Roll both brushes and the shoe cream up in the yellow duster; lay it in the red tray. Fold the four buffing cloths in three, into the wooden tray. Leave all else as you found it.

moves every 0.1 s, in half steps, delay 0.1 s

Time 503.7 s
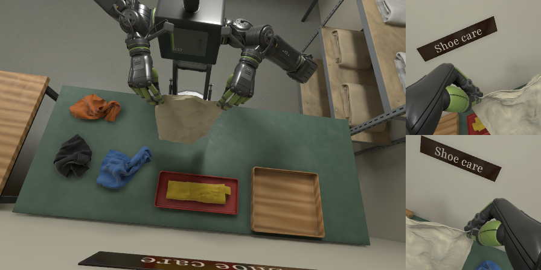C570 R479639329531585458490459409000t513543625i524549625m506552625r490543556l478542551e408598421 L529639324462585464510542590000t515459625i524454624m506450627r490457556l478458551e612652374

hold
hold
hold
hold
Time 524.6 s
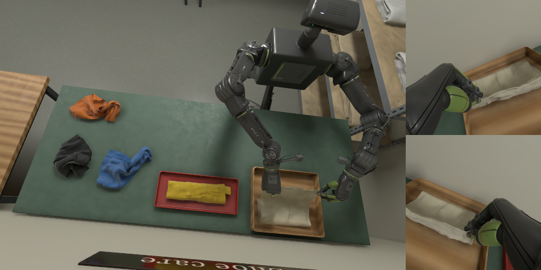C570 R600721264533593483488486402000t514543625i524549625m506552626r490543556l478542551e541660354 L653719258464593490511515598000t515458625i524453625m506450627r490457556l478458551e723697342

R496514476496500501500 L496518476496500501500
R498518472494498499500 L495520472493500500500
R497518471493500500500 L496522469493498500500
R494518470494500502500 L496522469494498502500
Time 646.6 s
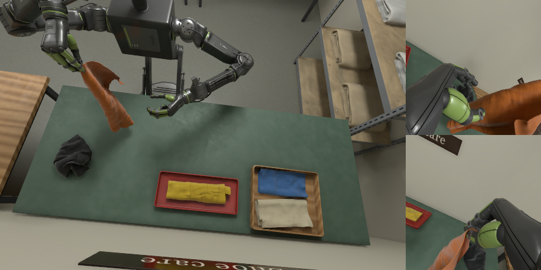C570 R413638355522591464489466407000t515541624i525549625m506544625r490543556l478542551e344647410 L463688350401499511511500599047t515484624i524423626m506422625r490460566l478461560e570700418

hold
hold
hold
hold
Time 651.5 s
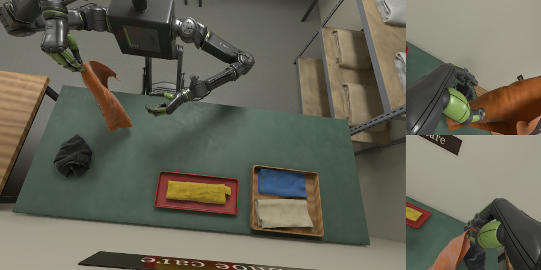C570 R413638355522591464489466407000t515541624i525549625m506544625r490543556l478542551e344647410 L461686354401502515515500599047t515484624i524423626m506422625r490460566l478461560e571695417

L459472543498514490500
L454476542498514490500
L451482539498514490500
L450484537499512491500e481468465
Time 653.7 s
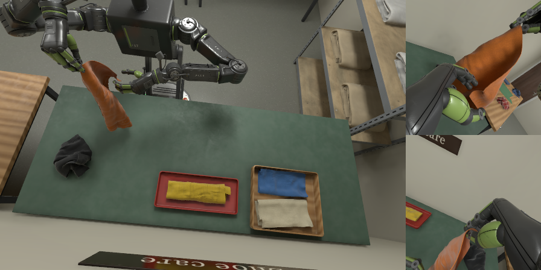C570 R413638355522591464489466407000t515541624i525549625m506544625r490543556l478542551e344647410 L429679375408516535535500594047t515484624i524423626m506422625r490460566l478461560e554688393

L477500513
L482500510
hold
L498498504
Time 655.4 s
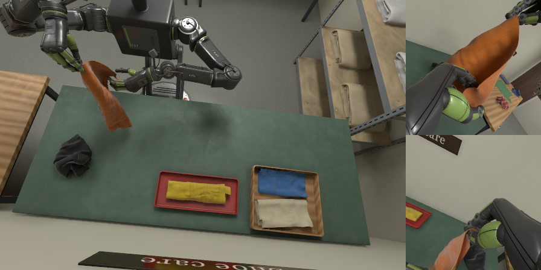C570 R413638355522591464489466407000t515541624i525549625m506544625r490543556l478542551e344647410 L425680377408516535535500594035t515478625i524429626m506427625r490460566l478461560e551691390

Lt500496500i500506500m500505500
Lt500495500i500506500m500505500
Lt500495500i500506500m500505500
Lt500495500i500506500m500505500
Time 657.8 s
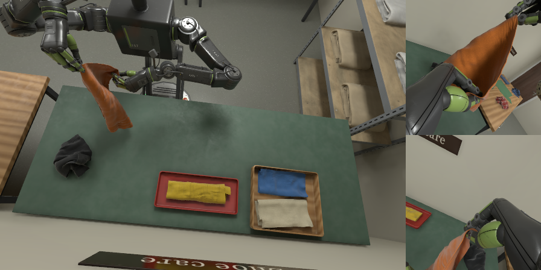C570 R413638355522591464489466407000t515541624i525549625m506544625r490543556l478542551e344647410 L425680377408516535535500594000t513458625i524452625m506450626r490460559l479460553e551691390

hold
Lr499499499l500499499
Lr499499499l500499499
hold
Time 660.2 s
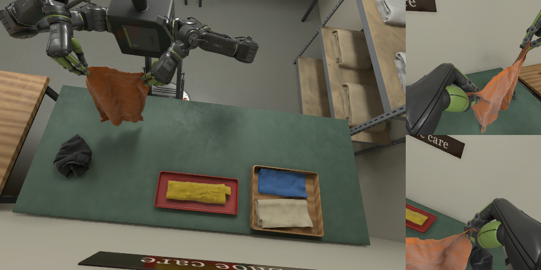C570 R418639353527589464489466407000t515541624i525549625m506544625r490543556l478542551e346648408 L463657358434575494515521597000t513457624i524452625m506450626r490457556l478458551e562663407

R504498499 L526450475486488476500e480462492
R504498499501498497500 L519450475486490476500e479464490
R504498499 L516452474487492477500
R503500501499500498500 L511456478487492482500
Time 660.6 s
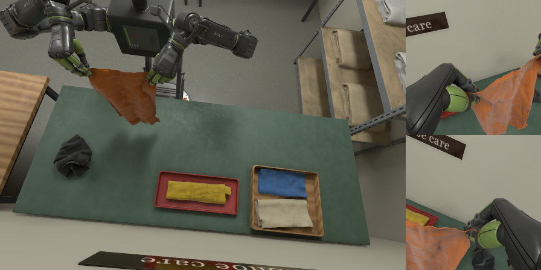C570 R419639352529589465489467406000t515541624i525549625m506544625r490543556l478542551e347648408 L469647351449584482512528595000t514457624i524452625m506450626r490457556l478458551e558655405

R503500501499500498500 L509462482490492485500
R503498501499500498500 L507468485491494487500
L505474489492494488500
R501498502 L502480492494496492500
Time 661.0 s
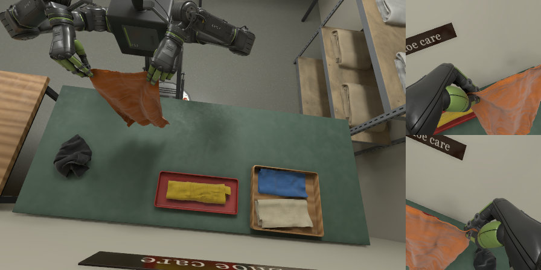C570 R420639351530589464489466407000t515541624i525549625m506544625r490543556l478542551e347648407 L472640347459588474511533594000t514457624i524452625m506450626r490457556l478458551e553650403

L501488497497498495500
hold
L499496503
hold
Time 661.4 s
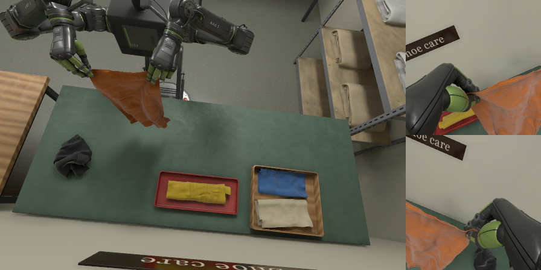C570 R420639351530589464489466407000t515541624i525549625m506544625r490543556l478542551e347648407 L472639346462588472511534593000t514457624i524452625m506450626r490457556l478458551e552649403

hold
hold
hold
hold
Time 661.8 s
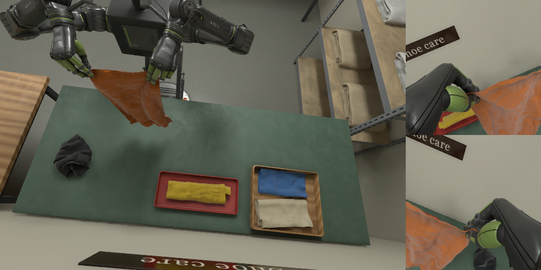C570 R420639351530589464489466407000t515541624i525549625m506544625r490543556l478542551e347648407 L472639346462588472511534593000t514457624i524452625m506450626r490457556l478458551e552649403

hold
hold
hold
hold
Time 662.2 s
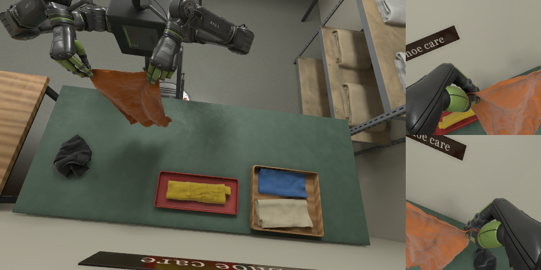C570 R420639351530589464489466407000t515541624i525549625m506544625r490543556l478542551e347648407 L472639346462588472511534593000t514457624i524452625m506450626r490457556l478458551e552649403

hold
hold
hold
hold
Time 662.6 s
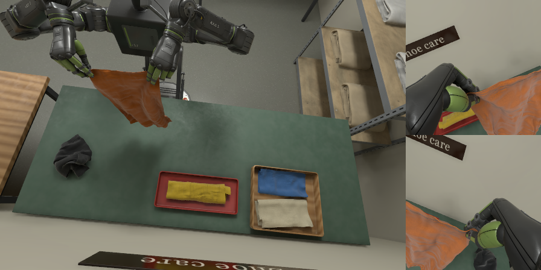C570 R420639351530589464489466407000t515541624i525549625m506544625r490543556l478542551e347648407 L472639346462588472510534593000t514457624i524452625m506450626r490457556l478458551e552649403

hold
hold
hold
hold
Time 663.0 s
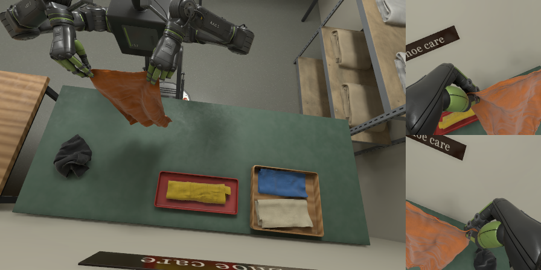C570 R420639351530589464489466407000t515541624i525549625m506544625r490543556l478542551e347648407 L472639346462588472510534593000t514457624i524452625m506450626r490457556l478458551e552649403

B500502500
B501505500
B501510500
B501515500
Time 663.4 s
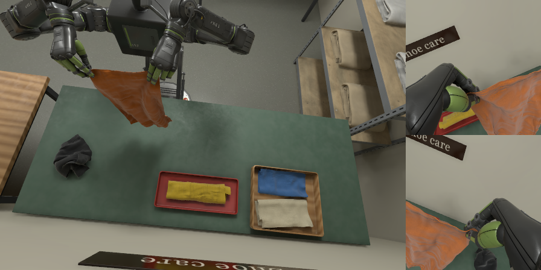C570 R421639351530588464489466407000t515541624i525549625m506544625r490543556l478542551e349648407 L473639345462588472511534593000t514457624i524452625m506450626r490457556l478458551e555649402

B502520500
R507498503500500500500 B503525500
B503530500
B504534500
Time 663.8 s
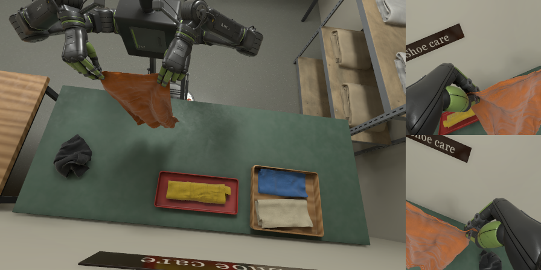C570 R432639349530588464489466407000t515541624i525549625m506544625r490543556l478542551e360648404 L484639343462588472511534593000t514457624i524452625m506450626r490457556l478458551e565649400

B504538500
B504542500
B505546499
B506550499
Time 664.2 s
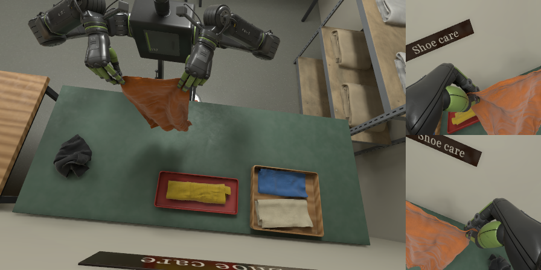C570 R450639345530588464489466407000t515541624i525549625m506544625r490543556l478542551e378648401 L502639339462588472511534593000t514457624i524453625m506450626r490457556l478458551e583649396

B506552500
B506555500
B506558500
B506561500
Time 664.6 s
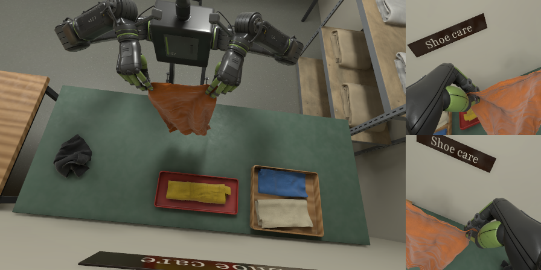C570 R474639339530588464489466407000t515541624i525549625m506544625r490543556l478542551e402648395 L526639334462588472511534593000t514457624i524453625m506450626r490457556l478458551e607649391

B506562500
B507562499
B507564499
B507565500
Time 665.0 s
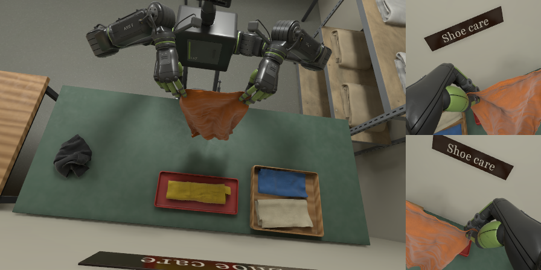C570 R502639334530589464489466407000t515541624i525549625m506544625r490543556l478542551e429648390 L554639328461588472511534593000t514457624i524453625m506450626r490457556l478458551e635649385

B507566500
B507565500
B507564500
B506563500
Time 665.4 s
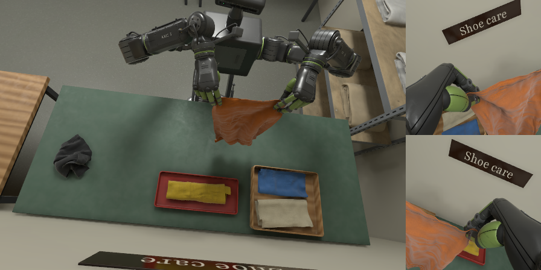C570 R531639327530589464489466407000t515541624i525549625m506544625r490543556l478542551e458648383 L583639322461588472511534593000t514457624i524453625m506450626r490457556l478458551e663649379

L495498503 B506563499
B507561499
B507559500
B506557500
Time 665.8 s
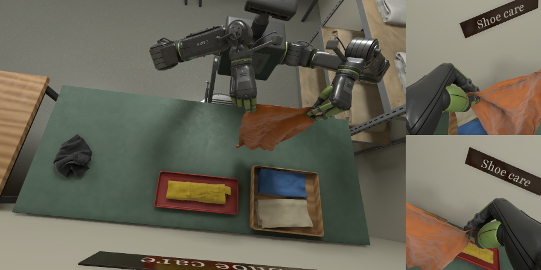C570 R558639322530589464489466407000t515541624i525549625m506544625r490543556l478542551e485648378 L610639316461588472511534593000t514457624i524453625m506450626r490457556l478458551e690649373

B505554500
B505551500
B505548500
B505544499
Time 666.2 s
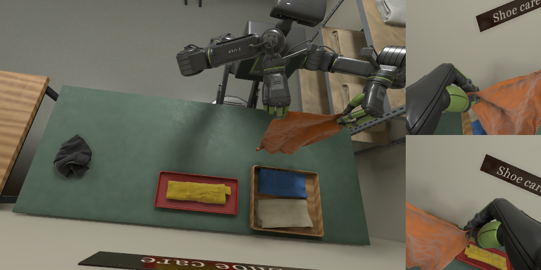C570 R581639317530589464489466407000t515541624i525549625m506544625r490543556l478542551e507648373 L632639311461588472511534593000t514457624i524453625m506450626r490457556l478458551e713649368

B505540499
B504536500
B503532500
B503527500
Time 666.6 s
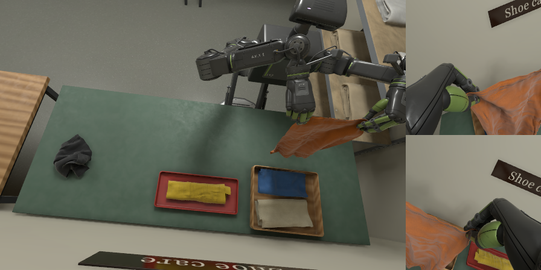C570 R597639313529589464488466407000t515541624i525549625m506544625r490543556l478542551e523648369 L648639307461588472511534593000t514457624i524453625m506450626r490457556l478458551e729649364

B502522500
B502517500
B501513500
B501508500
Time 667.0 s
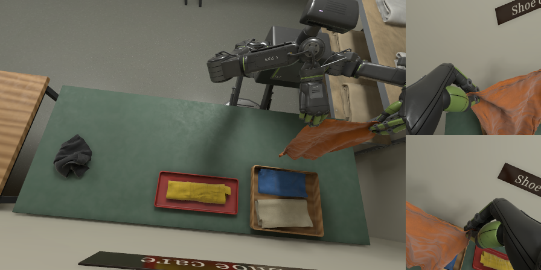C570 R605639311529589464488466407000t515541624i525549625m506544625r490543556l478542551e531648368 L656639306461588472511534593000t514457624i524453625m506450626r490457556l478458551e737649362

hold
hold
hold
hold
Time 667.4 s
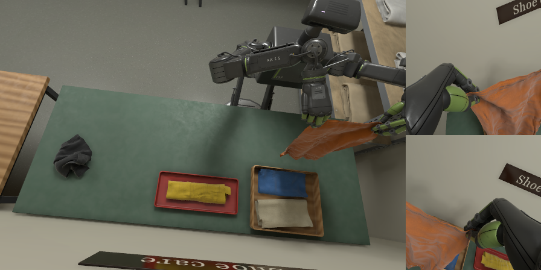C570 R605639311530589464488466407000t515541624i525549625m506544625r490543556l478542551e532648368 L656639305461588472511534593000t514457624i524453625m506450626r490457556l478458551e738649362

hold
hold
R500498500 L500498500
R494494485 L494498485
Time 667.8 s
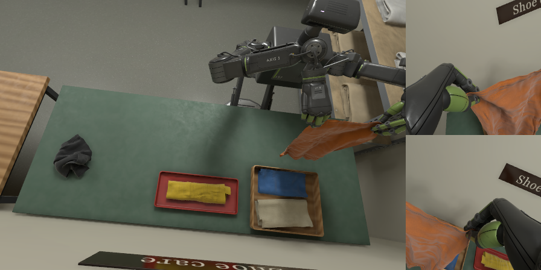C570 R605639311530589464488466407000t515541624i525549625m506544625r490543556l478542551e532648367 L657639305461588472511534593000t514457624i524453625m506450626r490457556l478458551e738649362

R489490466502500499500 L487498467502500499500
R486490456 L485500457
R486492451503500501500 L486500451503500501500
R489494452503500501500 L487500450503500501500
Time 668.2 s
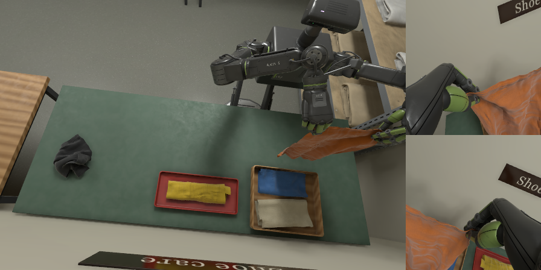C570 R603637301530589466488468406000t515541624i525549625m506545625r490543556l478542551e535649365 L654639296461589474511532594000t514457624i524452625m506450626r490457556l478458551e733649358

R490494454502500499500 L490502454
R493496454502500499500 L490502454502498499500
R491498452502500499500 L491502452504498499500
R491502452504500499500 L493504451504500499500e470494482
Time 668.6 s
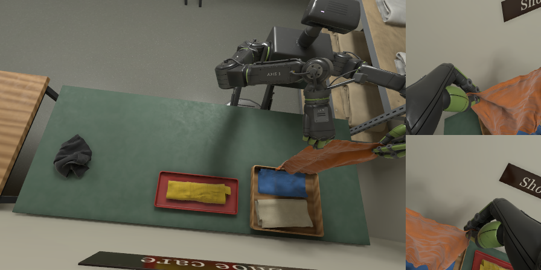C570 R601637290530590468489470405000t515541624i525549625m506545625r490543556l478542551e539649362 L652640285462589476511530595000t514457624i524452625m506450626r490457556l478458551e727649353

R490504451504500499500 L492504450504500499500
R493508451504500499500 L493504451504500499500
R493512454506502498500 L493510454506500498500
R494522460506502498500 L493518461507500500500
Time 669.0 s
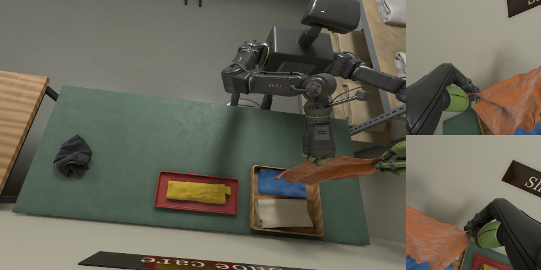C570 R599639279531591473488475404000t515541624i525549625m506545625r490543556l478542551e546650358 L651642273463591481512525596000t514457624i524452625m506450626r490457556l478458551e719648348

R496532469506500498500e514508488 L494530467507500500500
R496534481506500498500 L497534478504498499500
R498530490504500499500 L496532488504498499500
R499528496 L498526497
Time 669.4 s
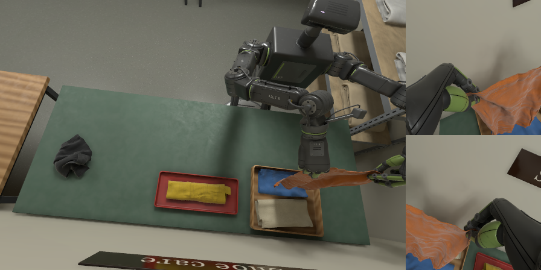C570 R599647273531592477488480403000t515541624i525549625m506545625r490543556l478542551e547652356 L650650267463592485511520597000t514457624i524452625m506450626r490457556l478458551e717651345

R499520498502500499500 L497520499502500499500
R498510501 L498508501
L499500503
hold
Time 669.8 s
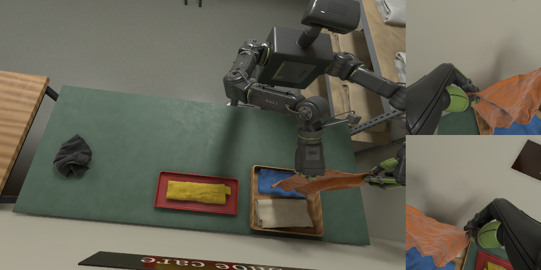C570 R599650273532592478488481403000t515541624i525549625m506545625r490543556l478542551e546654356 L650653267463592486511519597000t514457624i524452625m506450626r490457556l478458551e717652345

hold
hold
hold
hold
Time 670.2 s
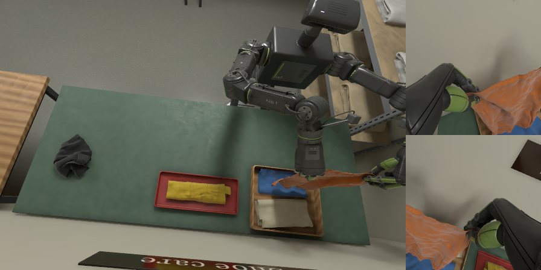C570 R599650273532592478488481403000t515541624i525549625m506545625r490543556l478542551e546654356 L650653267463592486511519597000t514457624i524452625m506450626r490457556l478458551e717652345

L498496504
hold
hold
hold
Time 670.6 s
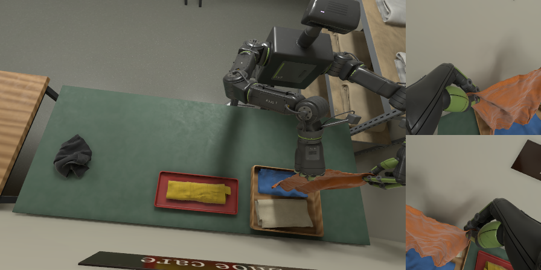C570 R599650273532592478488481403000t515541624i525549625m506545625r490543556l478542551e546654356 L650653267463592486511519597000t514457624i524452625m506450626r490457556l478458551e717652345

hold
hold
hold
hold
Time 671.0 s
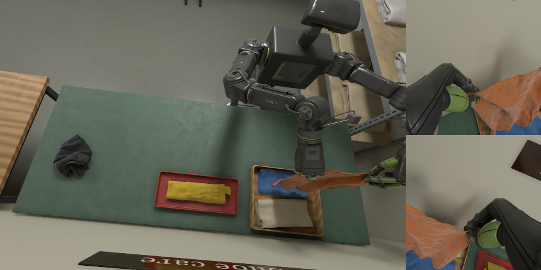C570 R599650273532592478488481403000t515541624i525549625m506545625r490543556l478542551e546654356 L650653267463592486511519597000t514457624i524452625m506450626r490457556l478458551e717652345

hold
hold
hold
hold
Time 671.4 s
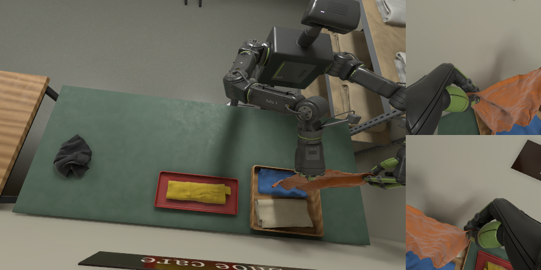C570 R599650273532592478488481403000t515541624i525549625m506545625r490543556l478542551e546654356 L650653267463592486511519597000t514457624i524452625m506450626r490457556l478458551e717652345

hold
hold
hold
R495510503 L494510502
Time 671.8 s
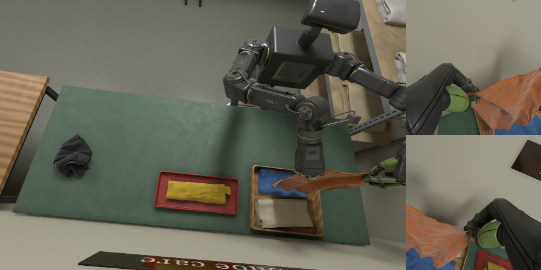C570 R599650273532592478488481403000t515541624i525549625m506545625r490543556l478542551e546654356 L650653267463592486511519597000t514457624i524452625m506450626r490457556l478458551e717652345

R488522501 L488522501
R485530496 L487530495e499510496
R485532493 L486532490e497508495
R490532485 L491530484498500501500
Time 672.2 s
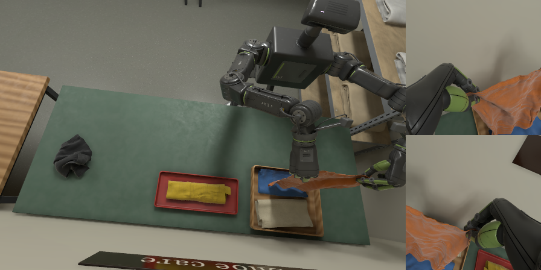C570 R596656271532592478488481403000t515541624i525549625m506545625r490543556l478542551e543658356 L648659265463592486511519597000t514457624i524452625m506450626r490457556l478458551e717654344

R494526477498500501500 L494526477
R497520471496500501500 L497520471496500501500
R496514466494500502500 L496514466
R493510466494500502500 L495508465494500502500
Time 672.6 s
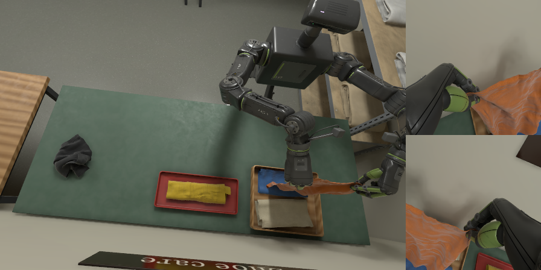C570 R595661264531592476489478403000t515541624i525549625m506545625r490543556l478542551e544661354 L647664259463591484512522597000t514457624i524452625m506450626r490457556l478458551e715657342

R495506465493500500500 L493506466493500500500
R495502465493500500500 L495502465493500500500
R495502465493500500500 L495502465493498500500
R495502465493502500500 L495500465491498501500
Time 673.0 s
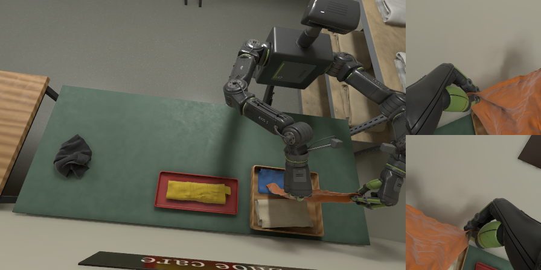C570 R594663255531591471489474404000t515541624i525549625m506545625r490543556l478542551e549663351 L645666250463590479511526596000t514457624i524452625m506450626r490457556l478458551e710659339

R495502465491502501500 L494500463491500501500
R493500466491500501500 L495500465491500501500
R493500466491500501500 L493500466491500501500
R494500467491500501500 L494500467491500501500
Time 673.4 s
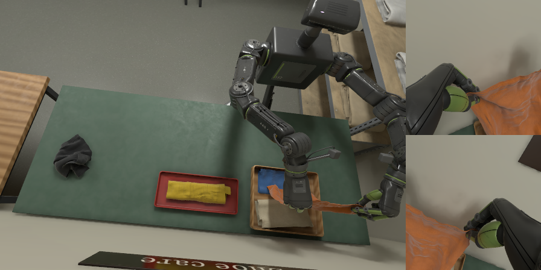C570 R593663246530589466489468406000t515541624i525549625m506545625r490543556l478542551e555663349 L644666241462589474511532594000t514457624i524452625m506450626r490457556l478458551e703661337

R497500471491500501500 L496500469491500501500
R497498478493500500500 L496498476
R497498485493500500500 L497498485496498501500
R498496494 L498498494496498501500
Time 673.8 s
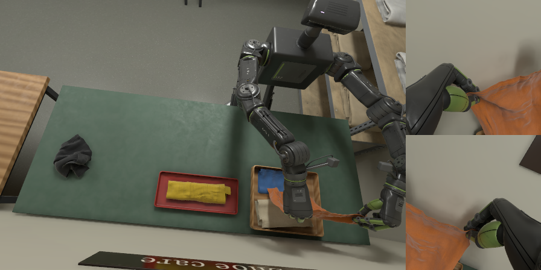C570 R592664240530587462489463408000t515541624i525549625m506545625r490543556l478542551e560663348 L644667234461587470511537592000t514457624i524452625m506450626r490457556l478458551e697662335

hold
hold
hold
hold
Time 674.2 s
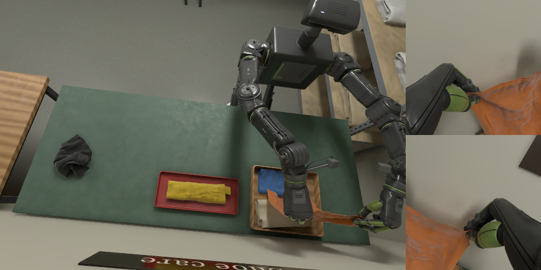C570 R592663240530587461489463408000t515541624i525549625m506545625r490543556l478542551e561663348 L644667234461587469510537592000t514457624i524452625m506450626r490457556l478458551e697662335

hold
R499498506
hold
R499500506
